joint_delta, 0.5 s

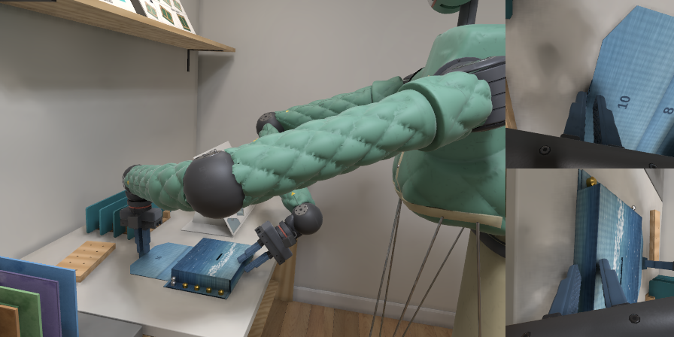R joints 75 16 -122 122 2 -80 19, 557 133 35, 73 32 -60, 55 24 80, 25. L joints 70 28 -88 77 76 -81 -43, 871 114 24, -6 0 -100, -100 4 6, 11. Torso joints 770. Base. Camera 357 1085 517, 19 -96 -22, -98 -21 5

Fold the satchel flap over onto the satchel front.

R500500501495510506498499 L499469508430558442453499 B500500500
